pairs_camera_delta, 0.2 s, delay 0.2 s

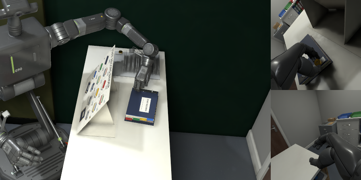R -387 264 1408, 79 37 48, 32 43 -85, 35, tips 15 22 124, 24 72 125, 7 72 125, -10 40 66, -21 39 60. L 18 -15 1971, -9 73 68, 34 -62 71, 16, tips 16 -31 124, 23 -63 125, 6 -61 124, -10 -40 59, -21 -39 53. Base. Camera 1383, 9 -73 -68

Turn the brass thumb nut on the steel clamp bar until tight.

R: position x=+0 y=+0 z=+0 rotation rx=+0.1 ry=+0.1 rz=+0.0 grip=-1 thumb thumb_x=+0 thumb_y=+0 thumb_z=+0 index index_x=+0 index_y=+0 index_z=+0 middle middle_x=+0 middle_y=+0 middle_z=+0 ring ring_x=+0 ring_y=+0 ring_z=-1 little little_x=+0 little_y=+0 little_z=+0 | L: position x=+0 y=+0 z=+0 rotation rx=-2.4 ry=+18.4 rz=+16.7 grip=-15 thumb thumb_x=-1 thumb_y=-16 thumb_z=-5 index index_x=-1 index_y=+10 index_z=-3 middle middle_x=+0 middle_y=+4 middle_z=-2 ring ring_x=+0 ring_y=-1 ring_z=-2 little little_x=+0 little_y=-1 little_z=-1 | base forward=+0 left=+0 turn_left=+0.0
